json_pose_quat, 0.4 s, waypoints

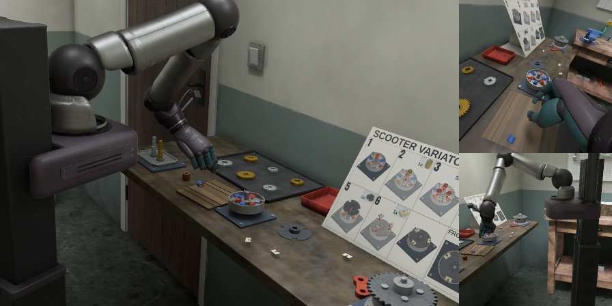R 516 -3 95, 40 -11 -91, -24 -97 1, 9, tips 15 30 125, 16 64 126, 6 44 74, -10 40 66, -22 39 59. Base. Camera -610 -820 624, 79 52 -33, 57 -82 7
{"arm": {"position": [0.516, -0.003, 0.095], "rotation": [0.029, 0.970, -0.118, 0.208], "gripper": 0.009, "thumb": [0.015, 0.030, 0.125], "index": [0.016, 0.064, 0.126], "middle": [0.006, 0.044, 0.074], "ring": [-0.010, 0.040, 0.066], "little": [-0.022, 0.039, 0.059]}, "base": [0.000, 0.000, 0.000]}

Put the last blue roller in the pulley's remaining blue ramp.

{"arm": {"position": [0.533, 0.064, 0.062], "rotation": [0.062, 0.935, -0.198, 0.286], "gripper": 0.008, "index": [0.016, 0.063, 0.125], "little": [-0.021, 0.040, 0.059]}}
